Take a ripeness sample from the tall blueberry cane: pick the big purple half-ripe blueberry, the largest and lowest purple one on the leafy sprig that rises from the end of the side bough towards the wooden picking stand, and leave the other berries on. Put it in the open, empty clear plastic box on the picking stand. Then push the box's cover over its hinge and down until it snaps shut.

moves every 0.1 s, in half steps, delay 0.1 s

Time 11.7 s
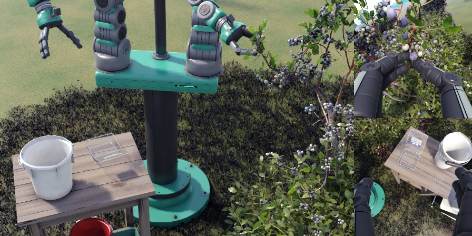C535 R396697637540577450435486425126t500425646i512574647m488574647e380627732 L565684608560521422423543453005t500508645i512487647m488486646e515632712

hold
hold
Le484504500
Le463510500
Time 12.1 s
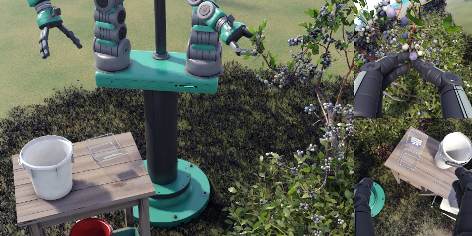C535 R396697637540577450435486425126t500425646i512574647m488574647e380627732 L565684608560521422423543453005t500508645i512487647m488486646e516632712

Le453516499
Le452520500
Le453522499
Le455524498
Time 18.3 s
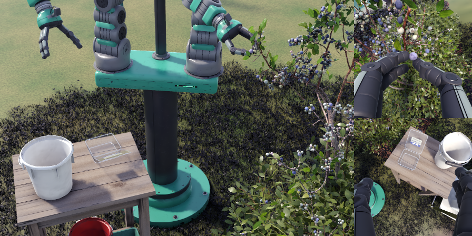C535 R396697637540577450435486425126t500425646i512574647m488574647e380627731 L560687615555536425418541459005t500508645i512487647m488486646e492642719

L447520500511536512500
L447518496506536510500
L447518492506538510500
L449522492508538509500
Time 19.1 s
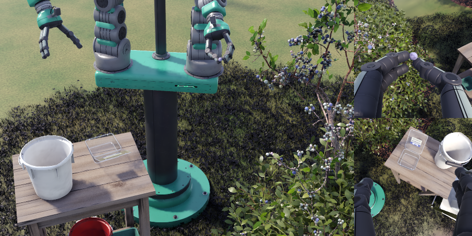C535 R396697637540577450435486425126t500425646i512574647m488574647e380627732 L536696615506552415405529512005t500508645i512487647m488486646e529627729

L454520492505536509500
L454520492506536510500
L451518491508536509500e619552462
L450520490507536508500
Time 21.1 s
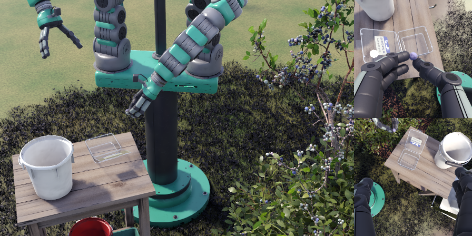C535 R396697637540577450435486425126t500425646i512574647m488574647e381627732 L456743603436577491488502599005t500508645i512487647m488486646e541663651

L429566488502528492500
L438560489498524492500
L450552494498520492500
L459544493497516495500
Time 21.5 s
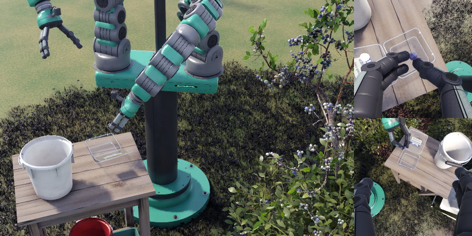C535 R396697637540577450435486425126t500425646i512574647m488574647e381627732 L440757601442581507511500599005t500508645i512487647m488486646e518671639

L469534495498512497500e447518484
L477524497499508498500e460508486
L487516498499504498500e477504492
hold
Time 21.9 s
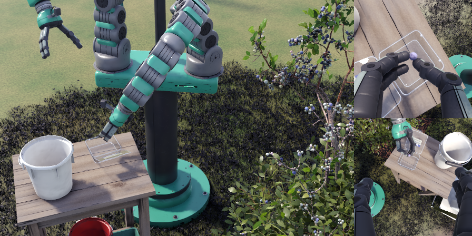C535 R396697637540577450435486425126t500425646i512574647m488574647e380627732 L433765600445583512521500598005t500508645i512487647m488486646e505676636

L500498500500500500500
hold
hold
L500506500498500492500
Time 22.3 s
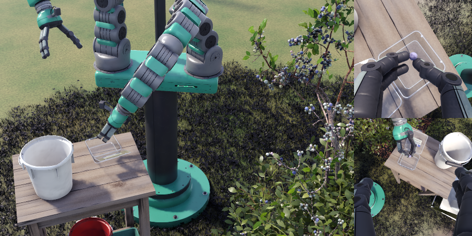C535 R396697637540577450435486425126t500425646i512574647m488574647e380627732 L432766600445583512521500598005t500508645i512487647m488486646e504676635

L498514501497500483500
L496522500495500475500
L496524500494500469500
L496526500494500469500
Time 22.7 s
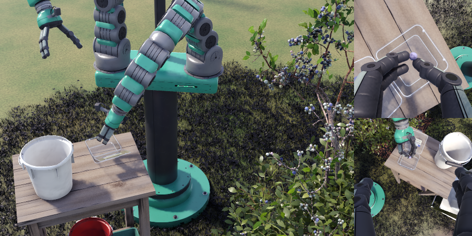C535 R396697637540577450435486425126t500425646i512574647m488574647e380627732 L432769600457590509521500598005t500508645i512487647m488486646e497674636

L496526500493500472500
L494522501494500473500
L496518500495500475500
L496516500494500478500
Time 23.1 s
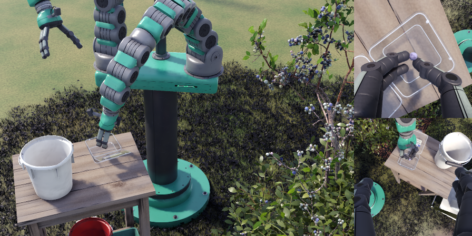C535 R396697637540577450435486425126t500425646i512574647m488574647e380627731 L432775600478597505521500598005t500508645i512487647m488486646e482672638

L497516499494500482500
L497520499496500486500
L499522498498500489500
L499520498
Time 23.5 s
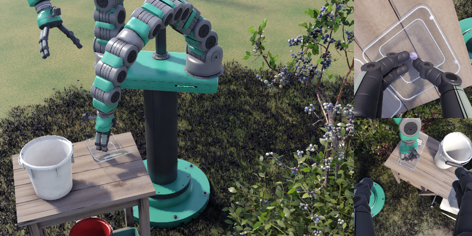C535 R396697637540577450435486425126t500425646i512574647m488574647e380627731 L431779600490599502521500598005t500508645i512487647m488486646e472673639

L500518500
L500510500
hold
hold
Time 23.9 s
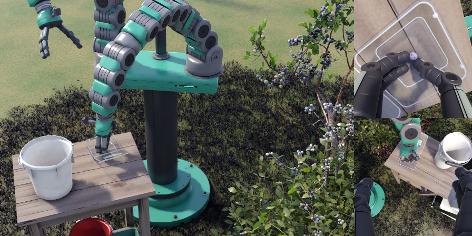C535 R396697637540577450435486425126t500425646i512574647m488574647e380627732 L431782600491600502522500598004t500508645i512487647m488486646e470675639

L500500500i500504499
Lt500499500i500502500
Lt500501500i500499500
Lm500499500
Lt500502500i500498500m500497500
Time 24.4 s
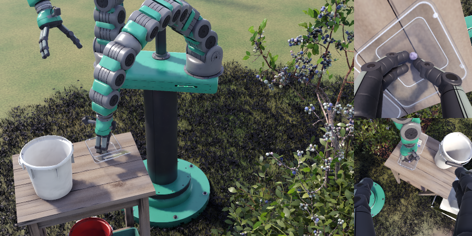C535 R396697637540577450435486425126t500425646i512574647m488574647e380627732 L431782600491600502522500598006t500509646i512486648m488486646e470675639

Lt500503500i500498500m500496500
Lt500505500i500496500m500495500
Lt500508500i500497499m500496500
Lm500498500
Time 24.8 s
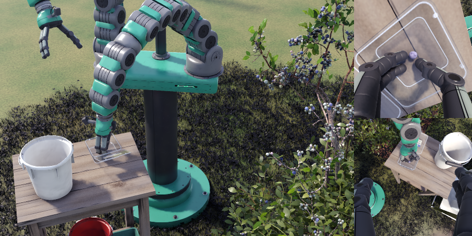C535 R396697637540577450435486425126t500425646i512574647m488574647e380627732 L431782600491600502522500598014t500513646i512483648m488481646e470675639

Li500500499m500501500
Lt500502500m500502500
L500488500m500502500
L500472500500498500500
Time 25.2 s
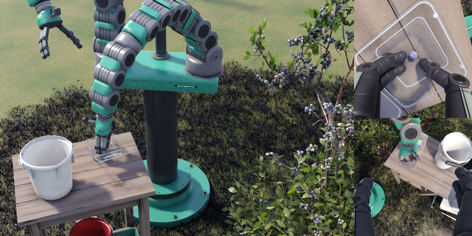C535 R396697637540577450435486425126t500425646i512574647m488574647e380627732 L431782600491600502522500598019t500518646i512482647m488481646e470675639

L500466500500494504500
L502468499500488512500
L502472499501482518500
L503476501500478521500
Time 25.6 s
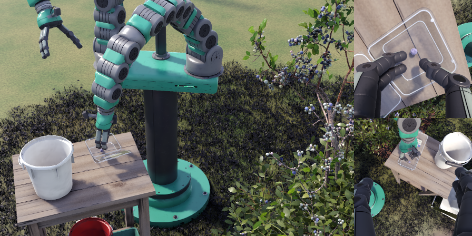C535 R396697637540577450435486425126t500425646i512574647m488574647e380627732 L431774600485599501515501599019t500519646i512482647m488482646e474671640

L504476502501476522500
L503474501502476524500
L503478501503480521500
L501482502501482518500
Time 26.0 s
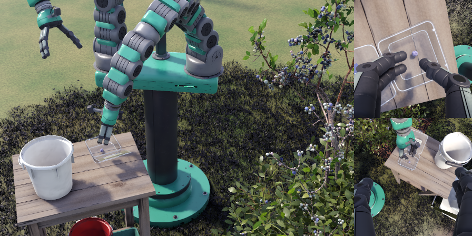C535 R396697637540577450435486425126t500425646i512574647m488574647e380627732 L432769600469595498497501600019t500519646i512482647m488482646e486667641

L502484499499484514500
L503488501500488512500
L500494500
L500498500501498502500
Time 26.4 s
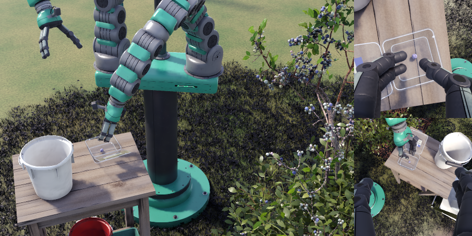C535 R396697637540577450435486425126t500425646i512574647m488574647e380627732 L432766600460592494487501599019t500519646i512483647m488482646e494665641

hold
hold
L506490490499496505500t500502500i500498500m500499500
L512478477497490511500t500507500i500493500m500493500
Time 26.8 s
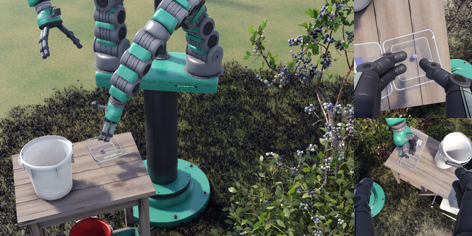C535 R396697637540577450435486425126t500425646i512574647m488574647e380627732 L432766600460591494486500599019t500519646i512482647m488482646e495665641

L520466463496484516500t500512500i500487500m500488500
L525458456493480520500t500516500i500484500m500484500
L527448447492478523500t500518500i500482500m500482500
L531446441491476524500t500514500i500486500m500485500
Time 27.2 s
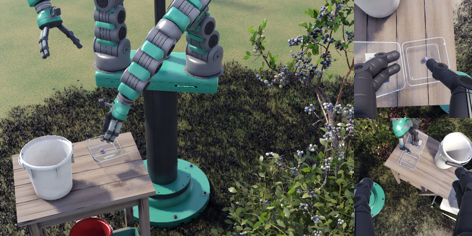C535 R396697637540577450435486425126t500425646i512574647m488574647e380627732 L436758591450585485473501596047t500533646i512469647m488469647e505664641

L536458431492478523500
L540476421492480523500
L541500419492482518500
L536526426495486515500
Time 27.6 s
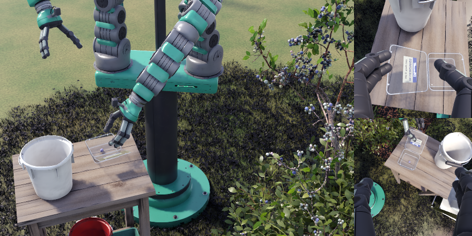C535 R396697637540577450435486425126t500425646i512574647m488574647e380627732 L444749575439574472458501591069t500544646i512458647m488457647e518666640

L525550451498492508500
L512564477e500546479
L500560496e493530483
L497548506
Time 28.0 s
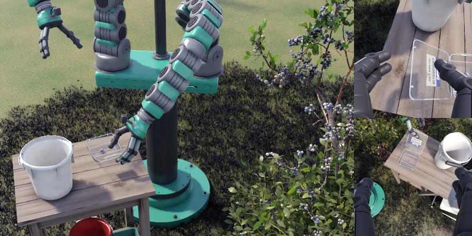C535 R396697637540577450435486425126t500425646i512574647m488574647e380627732 L448760566437571468454500589069t500544646i512458647m488457646e522678635

R500500500 L492530518
L487516526
L487496526
L487480526500500500500
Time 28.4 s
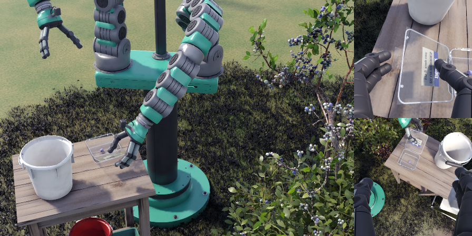C535 R396697637540577450435486425126t500425646i512574647m488574647e380627731 L446766570437571467454500589069t500544646i512458647m488457646e522681634

L490470519
L491464517
L487456526
L480448541
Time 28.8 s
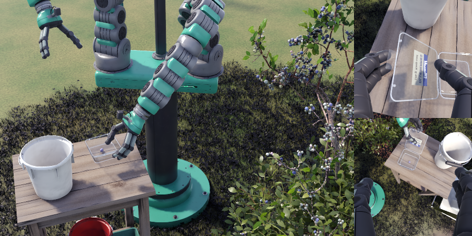C535 R396697637540577450435486425126t500425646i512574647m488574647e380627731 L444759574438571467453500588069t500544646i512458647m488457646e521675637

L474446554
L469452562
L463464572
L462474575
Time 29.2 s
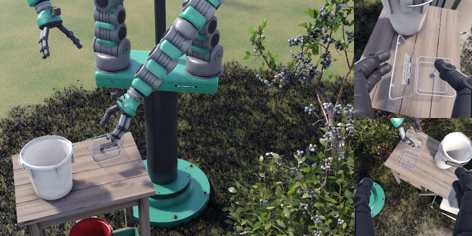C535 R396697637540577451435486425126t500425646i512574647m488574647e380627731 L438748587438571467453500588069t500544646i512457647m488457646e519663645

L460494579
L458510575
L459522572
L462534566
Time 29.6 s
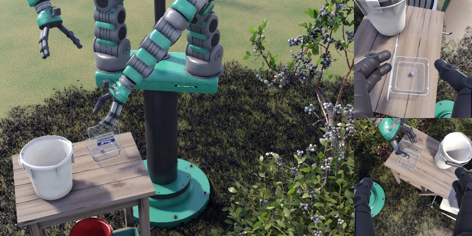C535 R396697637540577451435486425126t500425646i512574647m488574647e380627731 L429748604438571467453500588069t500544646i512457647m488457646e513657654

L468544553
L475552544
L480550533
L483548523
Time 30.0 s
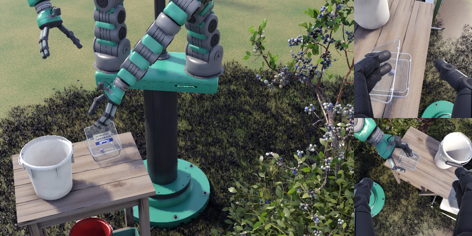C535 R396697637540577450435486425126t500425646i512574647m488574647e380627731 L423758615437571467453500588069t500544646i512457647m488457646e507661656

L488546519
L492544514
L495538507
L499530505
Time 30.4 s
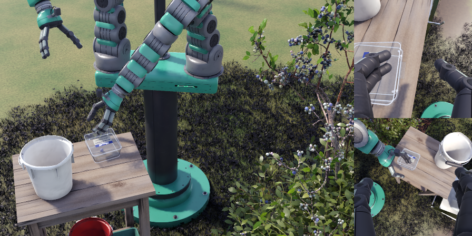C535 R396697637540577450435486425126t500425646i512574647m488574647e380627732 L420767618437571467453500589069t500544646i512457647m488457646e504669653

L499522503
L498514501
L500508500
Lm500500501
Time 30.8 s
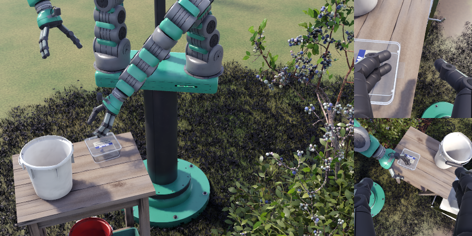C535 R396697637540577450435486425126t500425646i512574647m488574647e380627732 L420771619437571467454501589070t500544646i512457647m488457646e503673651

hold
hold
L501488502
L504470502
L512450505
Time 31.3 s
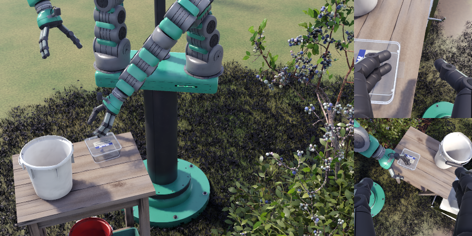C535 R396697637540577450435486425126t500425646i512574647m488574647e380627731 L420770619438571467454501589070t500544646i512457647m488457647e503672652

L522440510
L526442513
L526446513
L523456512
